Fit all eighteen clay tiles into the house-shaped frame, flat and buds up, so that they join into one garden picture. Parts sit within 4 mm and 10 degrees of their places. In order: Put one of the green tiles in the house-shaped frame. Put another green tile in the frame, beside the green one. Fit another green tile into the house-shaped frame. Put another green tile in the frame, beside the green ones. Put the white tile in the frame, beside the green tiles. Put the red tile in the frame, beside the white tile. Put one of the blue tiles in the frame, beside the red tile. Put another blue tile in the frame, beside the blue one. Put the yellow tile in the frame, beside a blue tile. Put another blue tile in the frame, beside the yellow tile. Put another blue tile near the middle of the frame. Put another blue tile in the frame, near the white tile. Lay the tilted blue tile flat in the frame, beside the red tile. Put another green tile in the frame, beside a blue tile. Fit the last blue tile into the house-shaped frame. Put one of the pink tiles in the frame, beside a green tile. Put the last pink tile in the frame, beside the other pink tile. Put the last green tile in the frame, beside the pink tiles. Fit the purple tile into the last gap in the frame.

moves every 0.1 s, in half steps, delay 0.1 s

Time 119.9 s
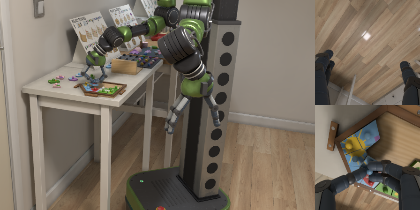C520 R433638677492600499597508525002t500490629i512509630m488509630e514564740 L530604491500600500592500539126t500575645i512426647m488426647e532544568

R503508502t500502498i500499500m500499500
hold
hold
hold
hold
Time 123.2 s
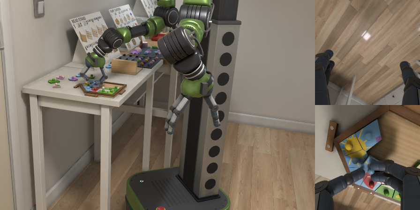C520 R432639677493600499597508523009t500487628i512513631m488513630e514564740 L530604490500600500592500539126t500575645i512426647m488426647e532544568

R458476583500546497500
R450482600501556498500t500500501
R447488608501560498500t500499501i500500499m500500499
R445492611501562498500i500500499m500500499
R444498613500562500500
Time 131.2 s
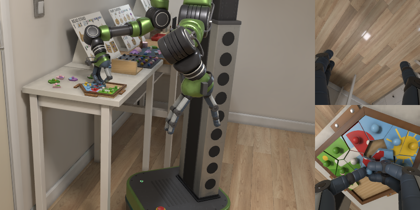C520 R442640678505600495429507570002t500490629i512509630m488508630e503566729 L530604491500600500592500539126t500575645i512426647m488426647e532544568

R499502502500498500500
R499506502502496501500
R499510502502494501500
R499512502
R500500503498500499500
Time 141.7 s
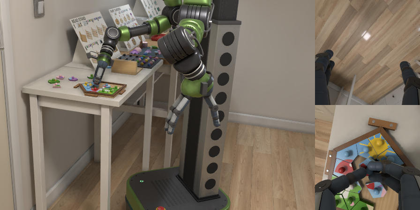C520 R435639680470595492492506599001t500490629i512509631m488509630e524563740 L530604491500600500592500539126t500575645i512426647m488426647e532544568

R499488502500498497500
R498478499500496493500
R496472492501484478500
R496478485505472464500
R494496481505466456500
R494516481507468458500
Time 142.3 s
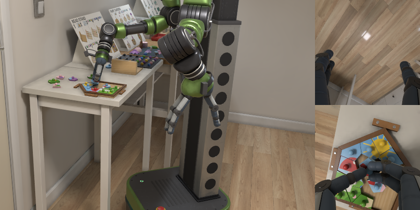C520 R434635678480598491485506599001t500490629i512509631m488509630e519564736 L531604491500600500592500539126t500575645i512426647m488426647e532544568

R497526488505478469500
R499526494
R502516501
hold
hold
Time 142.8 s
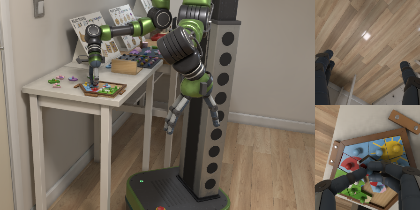C520 R434640675502600493472507596001t500490629i512509630m488509630e505566730 L530604490500600500592500539126t500575645i512426647m488426647e532544568

hold
hold
hold
R502500501
R502500501
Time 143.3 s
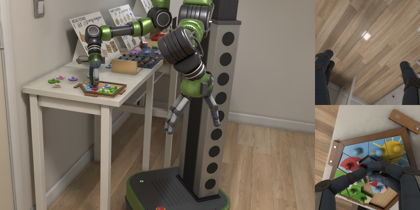C520 R434640676502600493472507596001t500490629i512509630m488509630e505566730 L530604490500600500592500539126t500575645i512426647m488426647e532544568

R502504501498502499500
R499506502497502498500
R499508502
R499508502
R500508500
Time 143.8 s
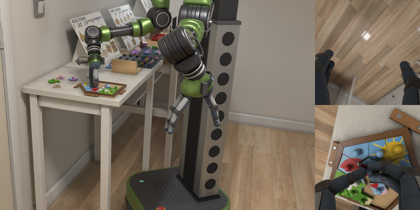C520 R434641675503600491473509596001t500490629i512509630m488509630e505566730 L530604491500600500592500539126t500575645i512426647m488426647e532544568

R500506500
R498504499
R497504500
R499504502
hold
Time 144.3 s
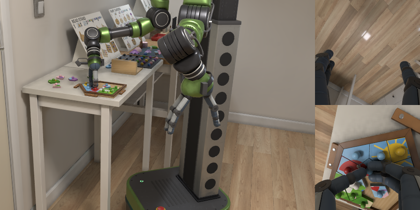C520 R433643675503600491473509596001t500490629i512509630m488509630e504566729 L530604491500600500592500539126t500575645i512426647m488426647e532544568

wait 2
Rt500501500m500499500
Rt500501500i500500501m500499500
Rt500498500i500502500m500502500
Rt500497500i500503500m500503500
Rt500496500i500504500m500504500
Rm500503500
hold
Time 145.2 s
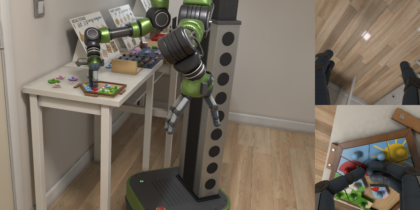C520 R433643675503600491473509596007t500487630i512511630m488511630e504566729 L530604490500600500592500539126t500575645i512426647m488426647e532544568

Ri500502500m500502500
R500496503
R500490503m500501500
R500482503
R502472501
R510466507499490502500i500499500
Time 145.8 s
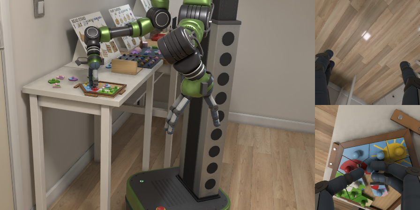C520 R433641675503600491473509596011t500486630i512514630m488513630e504566729 L530604491500600500592500539126t500575645i512426647m488426647e532544568

R525462516502472501500
R541468528503454502500
R555478536503440502500
R559494539503436502500
R553510537504442501500
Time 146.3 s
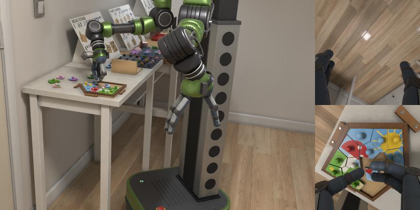C520 R441635679503600494448507585010t500486630i512513630m488513630e508566731 L530604491500600500592500539126t500575645i512426647m488426647e532544568

R540518527503456500500
R524522518503474500500
R513518510500486500500
hold
R503504502500498500500
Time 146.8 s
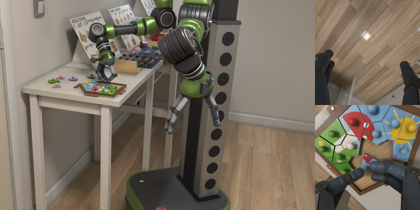C520 R447638684503600496428505569010t500486630i512513630m488513630e510565732 L530604490500600500592500539126t500575645i512426647m488426647e532544568

hold
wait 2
R500508503
R502516504
R503522502
R502520501
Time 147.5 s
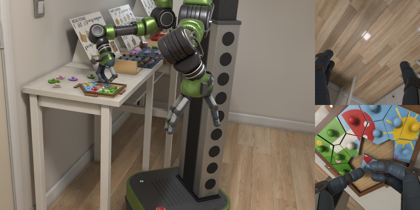C520 R447640684504600496427505569010t500486630i512513630m488513630e510565732 L530604490500600500592500539126t500575645i512426647m488426647e532544568

R502516501
R500510503
R500506503
hold
hold
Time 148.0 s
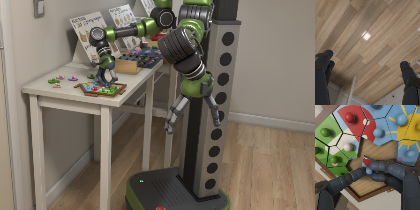C520 R447643684504600496427505569010t500486629i512513630m488513630e509565732 L530604490500600500592500539126t500575645i512426647m488426647e532544568

Rt500504500i500496500m500496500
Ri500495500
Rt500505500m500495500
Rt500504500i500501500m500495500
Rt500499500m500495500
Rt500499500i500499500m500498500
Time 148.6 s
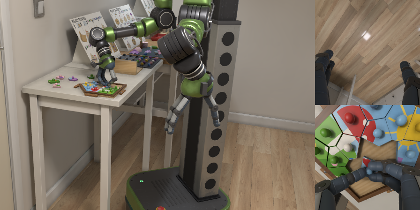C520 R447643684504600496428505569002t500490629i512510631m488509631e509565732 L530604491500600500592500539126t500575645i512426647m488426647e532544568

Rt500501499i500497499m500500499
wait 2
Ri500499500
hold
R502498501
R502492501
R502486501
R502482504m500499500
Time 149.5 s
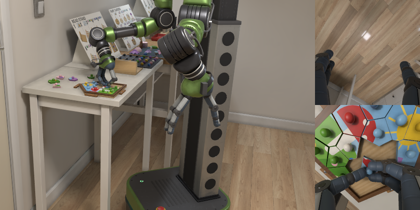C520 R447643684504600496428505569002t500490629i512510630m488508630e509565732 L530604491500600500592500539126t500575645i512426647m488426647e532544568

R502484504
hold
hold
hold
R500490500
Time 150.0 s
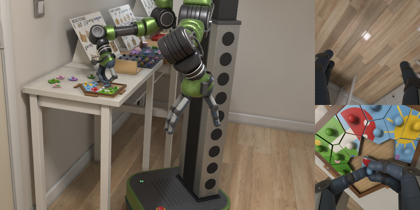C520 R448640684504600496427505569002t500490629i512510631m488508630e510565732 L530604491500600500592500539126t500575645i512426647m488426647e532544568

R498482499
R488474489
R480476480500500497500
R472492474498500496500
R470510473
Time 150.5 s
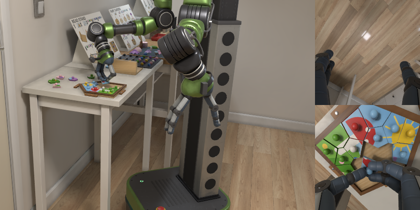C520 R445636681504600496428506569002t500490629i512510631m488508630e508565731 L530604491500600500592500539126t500575645i512426647m488426647e532544568

R480522483497500498500
R490522490
R498514499
hold
hold
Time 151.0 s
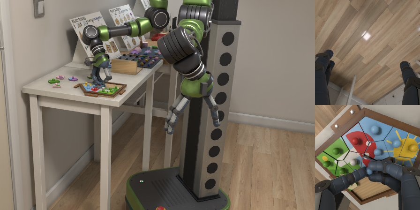C520 R442640678506600495428508569002t500490629i512510631m488508630e502566729 L530604490500600500592500539126t500575645i512426647m488426647e532544568

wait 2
R500500503
R500502503502498501500
R502506504502496504500
R503508502
R503508502
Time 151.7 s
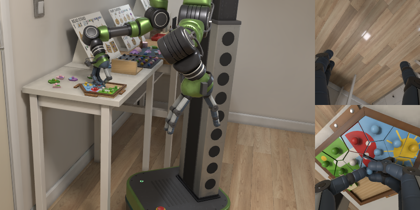C520 R442641678505600495427507568002t500490629i512510631m488508630e502566729 L530604490500600500592500539126t500575645i512426647m488426647e532544568

R502506501500500500500
R500506500
hold
R502504501
R502504501
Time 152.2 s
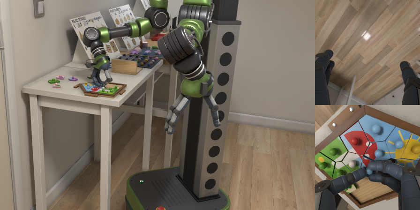C520 R442642678504600496427506568002t500490629i512510631m488508630e502566729 L530604491500600500592500539126t500575645i512426647m488426647e532544568

R502504501
hold
hold
hold
Rt500501500i500500499m500501500
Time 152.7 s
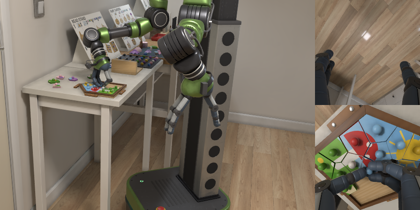C520 R442643678504600496427506568002t500490629i512510631m488508630e502566729 L530604491500600500592500539126t500575645i512426647m488426647e532544568

Rt500498500i500502500m500503500
Rt500496500i500503500m500504500
Ri500503500m500504500
Rt500497501m500504501
Rt500499501i500502501
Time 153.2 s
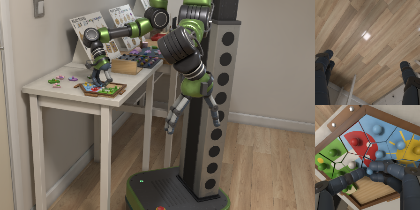C520 R442643678504600496427506568008t500486629i512512630m488512630e502566729 L530604490500600500592500539126t500575645i512426647m488426647e532544568

R500494503
R502486504
R501478506
R499474512500504500500i500499500m500499500
R487474530500512500500
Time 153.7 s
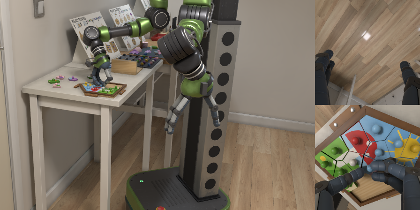C520 R442641678505600496427506568011t500486630i512514631m488514631e502566729 L530604490500600500592500539126t500575645i512426647m488426647e532544568

R478476556500522500500
R464482588500534500500
R455488611500544500500
R447494628502552501500
R445498634502554501500
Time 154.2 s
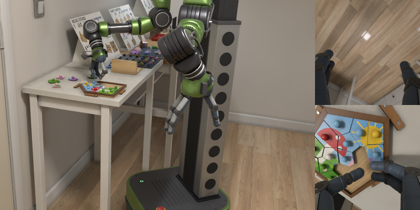C520 R436636693504600494443507582010t500486630i512513631m488513631e506566730 L530604491500600500592500539126t500575645i512426647m488426647e532544568

R447502632502552501500
R450508625502550501500
R457514608503542502500
R464518588504536501500
R476518562503524500500
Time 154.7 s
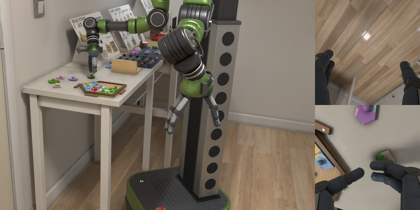C520 R425638719501600494476506597010t500486630i512513631m488513631e504566729 L530604491500600500592500539126t500575645i512426647m488426647e532544568

R486518539502514501500
R493512520502506501500
hold
hold
R502500501
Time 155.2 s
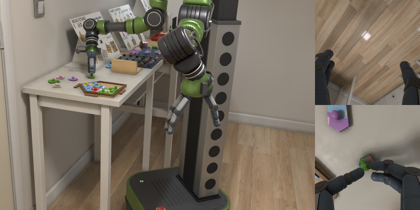C520 R422641725501600495484505599010t500486630i512513631m488513631e501566729 L530604491500600500592500539126t500575645i512426647m488426647e532544568

hold
hold
R502508501500502500500
R502514501
R502520501
R502520501
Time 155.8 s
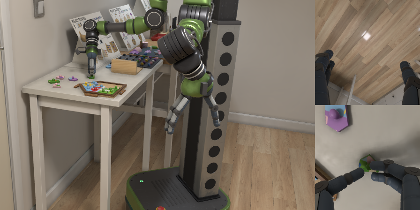C520 R422642725501600495485505599010t500486630i512513631m488513631e501566729 L530604491500600500592500539126t500575645i512426647m488426647e532544568

R502516501
R502512501
hold
hold
Ri500501500
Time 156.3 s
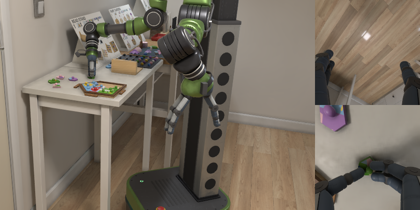C520 R423645725501600495485505599010t500486630i512513631m488513631e501566729 L530604491500600500592500539126t500575645i512426647m488426647e532544568

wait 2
Rt500505500i500495500m500495500
hold
Rt500505500i500495500m500495500
R500502503t500500501i500501500m500495500
Rt500501499i500499499m500499499
Ri500498499
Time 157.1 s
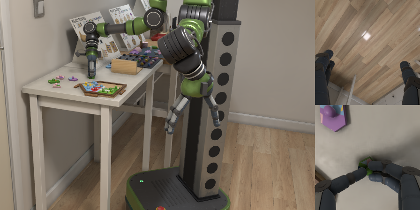C520 R422645725501600495485505599002t500490630i512510631m488508631e501566729 L530604491500600500592500539126t500575645i512426647m488426647e532544568

Rt500502499i500497499m500499499
hold
R500500503
R500496503
R500490503
R500482503
R502482501
hold
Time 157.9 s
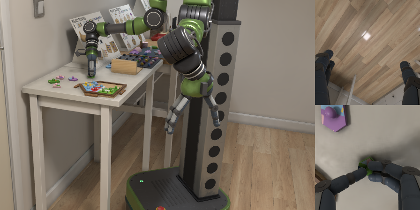C520 R422644725501600495485505599001t500490629i512509631m488508631e501566729 L530604491500600500592500539126t500575645i512426647m488426647e532544568

hold
hold
hold
R500488503
R504476498500502500500
R517464478500508500500
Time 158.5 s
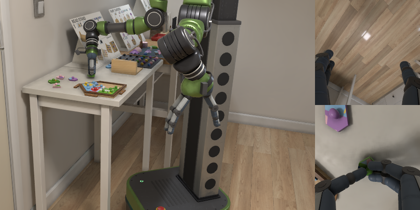C520 R422642725501600495485505599001t500490629i512509631m488508631e502566729 L530604491500600500592500539126t500575645i512426647m488426647e532544568

R533462452498514499500
R554466421498522499500
R572474394497528500500
R582484376497534500500
R587492370497536500500
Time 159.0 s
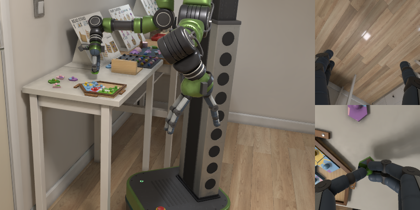C520 R430635713501600495496505600001t500490629i512509631m488508631e514565728 L530604491500600500592500539126t500575645i512426647m488426647e532544568

R584502373497534500500
R580510382496532502500
R567518400494528501500
R553524422494522501500
R533528449
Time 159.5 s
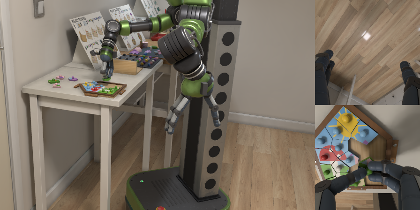C520 R447635687499600495521505598001t500490629i512509631m488508631e528561740 L530604491500600500592500539126t500575645i512426647m488426647e532544568

R518528476497506500500
R507518490
R503508500499502502500
R502502501
hold
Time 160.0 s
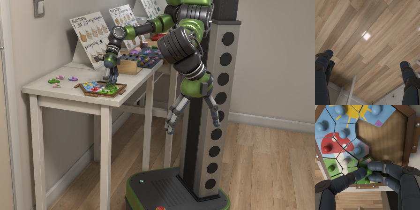C520 R451640680499600494527507596001t500490629i512509631m488508631e527561744 L530604490500600500592500539126t500575645i512426647m488426647e532544568

hold
hold
R500502500500498500500
R500504497502498501500
R500508497
R500508500
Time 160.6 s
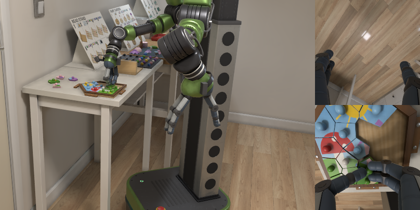C520 R451640680498600494526507596001t500490629i512509631m488508631e527561744 L530604491500600500592500539126t500575645i512426647m488426647e532544568

R499508502
R500506503500498500500
R502504501
R502504501
R500504500
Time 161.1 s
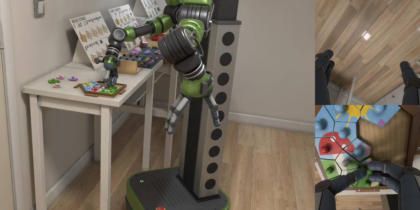C520 R451642679498600494525506597001t500490629i512509631m488508631e526561744 L530604491500600500592500539126t500575645i512426647m488426647e532544568

R500504500
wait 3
R500500503i500499499m500499499
Rt500499500i500501500m500501500
Rt500497500i500503500m500504500
Rt500496500i500503500m500505500
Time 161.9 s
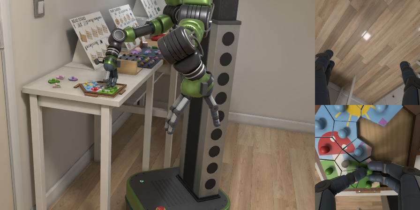C520 R451643679498600494525506597002t500490629i512510631m488508631e526562744 L530604491500600500592500539126t500575645i512426647m488426647e532544568

Rt500496500i500503500
Ri500503500m500504500
R500496503t500499500
R502490504i500502500
R502484504499498502500i500501500m500500501
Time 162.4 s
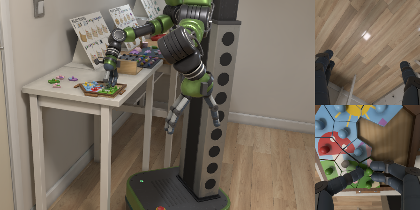C520 R451643679498600495525506597011t500486629i512513631m488514630e526562744 L530604491500600500592500539126t500575645i512426647m488426647e532544568

R500480503496498502500i500499500m500499500
R498480506492492504500
R489482512486482509500
R479486522484462515500m500499500
R463488533484442521500
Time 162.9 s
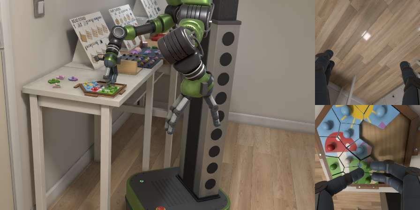C520 R450639680496599490520510597011t500486629i512513631m488514631e528561743 L530604491500600500592500539126t500575645i512426647m488426647e532544568

R450488540490426527500
R444488545496414529500
R443490550505410531500
R445492554510408530500
R445494557516408529500
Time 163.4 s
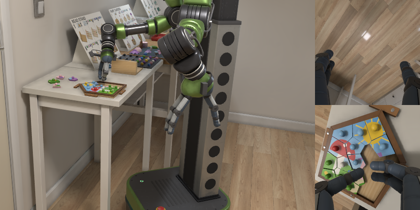C520 R440637687486597479466515593010t500486629i512513631m488513631e524563733 L530604490500600500592500539126t500575645i512426647m488426647e532544568

R449494559521408528500
R451494563526410529500
R454496565530410527500
R457496568534412525500
R457496571536414525500
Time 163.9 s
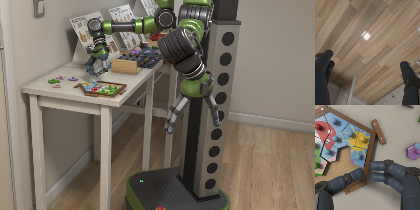C520 R429636700478596480415491552010t500486629i512513631m488513631e511565730 L530604491500600500592500539126t500575645i512426647m488426647e532544568

R462496574539416524500
R468498581542416521500
R472498584544418518500
R478498590546420515500
R486498596548424513500
